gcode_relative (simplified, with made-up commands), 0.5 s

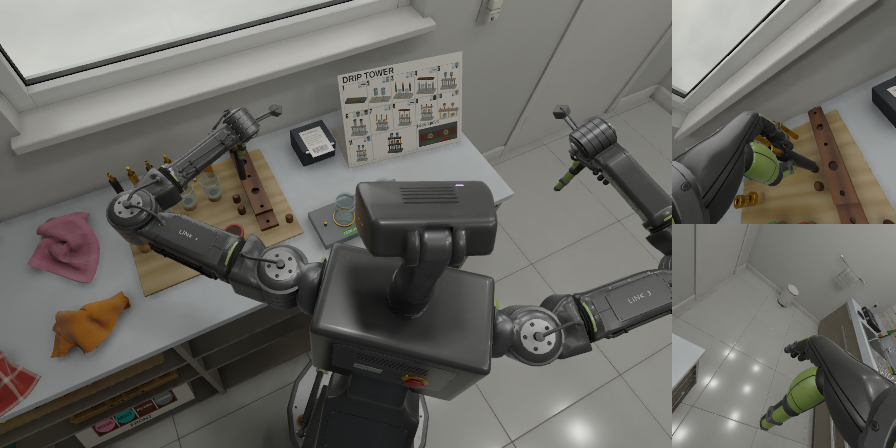R 489 -371 1135, -1 0 -100, 58 -82 -1, 96, tips 15 -12 123, 21 106 124, 4 106 125, -13 107 122, -28 104 102. L 441 487 1040, 1 1 -100, -62 -78 -1, 14, tips 15 -30 124, 23 -59 125, 6 -60 125, -10 -43 56, -22 -42 50. Base. Camera -262 68 1941, 51 10 -85, 23 -97 3

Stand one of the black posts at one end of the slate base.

T1 G91 G1 X0.1 Y-0.3 Z-0.1
T2 G91 G1 X2.5 Y-143.4 Z9.1 A0.2 B0.0 C-3.0 S0.2
